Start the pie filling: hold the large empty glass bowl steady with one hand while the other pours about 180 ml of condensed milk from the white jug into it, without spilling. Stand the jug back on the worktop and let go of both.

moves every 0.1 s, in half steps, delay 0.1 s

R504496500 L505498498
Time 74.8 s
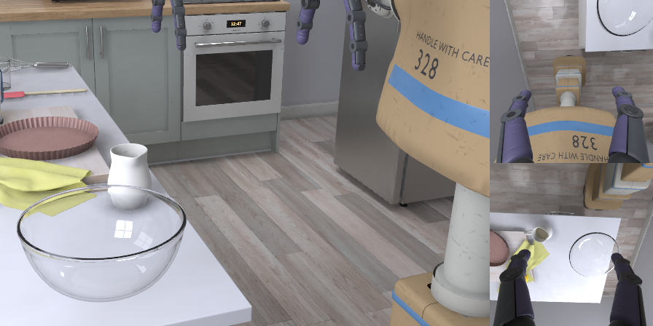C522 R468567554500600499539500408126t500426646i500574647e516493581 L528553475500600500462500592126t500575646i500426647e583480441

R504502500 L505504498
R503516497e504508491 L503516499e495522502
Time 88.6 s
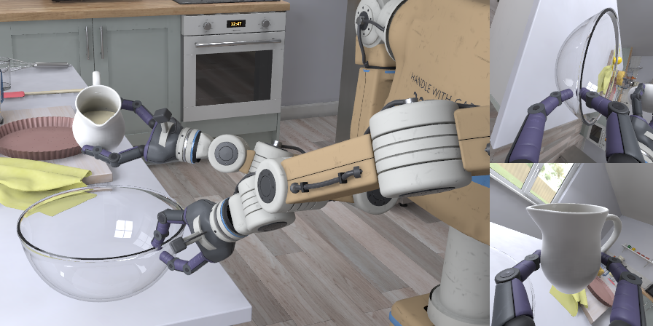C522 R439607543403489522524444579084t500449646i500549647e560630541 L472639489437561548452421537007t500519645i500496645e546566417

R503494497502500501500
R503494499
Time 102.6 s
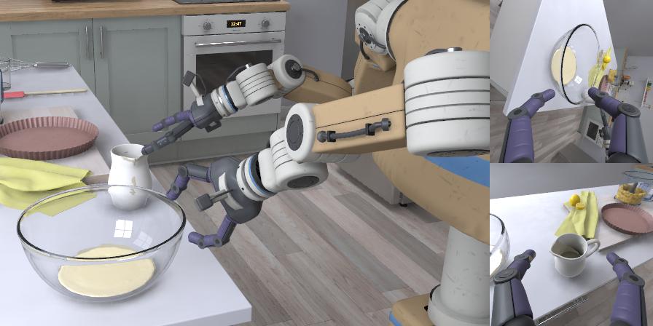C522 R457626584414550503504500600115t500434646i500566647e567612606 L481619483437560549452420536052t500535646i500466647e549550404

hold
hold
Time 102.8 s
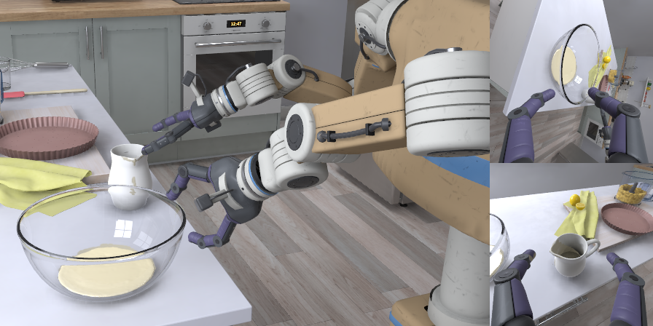C522 R457626584414550503504500600115t500434646i500566647e567612606 L481619483437560549452420536052t500535646i500466647e549550404

hold
hold
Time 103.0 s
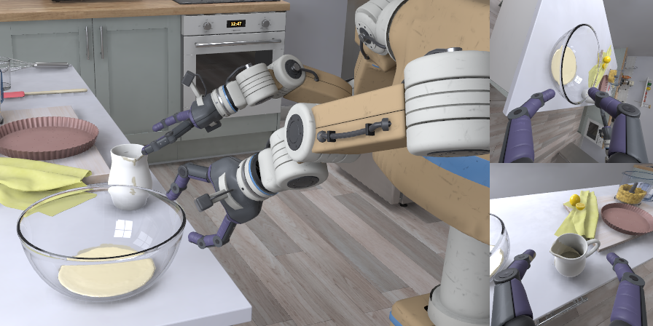C522 R457626584414550503504500600115t500434646i500566647e567612606 L481619483437560549452420536052t500535646i500466647e549550404

hold
hold
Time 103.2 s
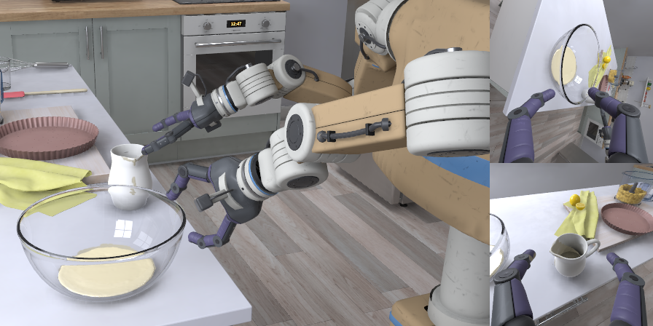C522 R457626584414550503504500600115t500434646i500566647e567612606 L481619483437560549452420536052t500535646i500466647e549550404

hold
hold
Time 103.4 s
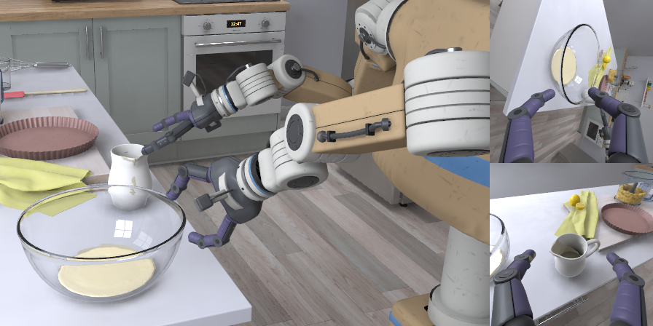C522 R457626584414550503504500600115t500434646i500566647e567612606 L481619483437560549452420536052t500535646i500466647e549550404

hold
hold
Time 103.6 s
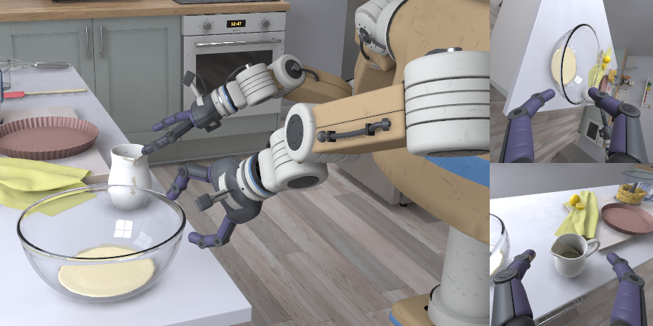C522 R457626584414550503504500600115t500434646i500566647e567612606 L481619483437560549452420536052t500535646i500466647e549550404

done
